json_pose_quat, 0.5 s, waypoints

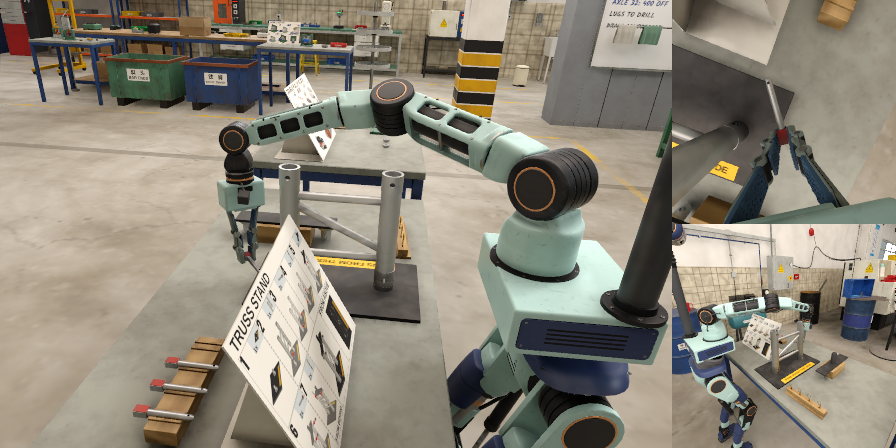R 618 -225 103, -5 7 -100, 81 58 0, 14. Base. Camera 322 783 671, 7 -90 -42, -99 -10 4
{"arm": {"position": [0.618, -0.225, 0.103], "rotation": [0.040, -0.457, -0.888, -0.020], "gripper": 0.014}, "base": [0.000, 0.000, 0.000]}

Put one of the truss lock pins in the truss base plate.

{"arm": {"position": [0.596, -0.364, 0.076], "rotation": [0.035, -0.636, -0.770, -0.025], "gripper": 0.000}}
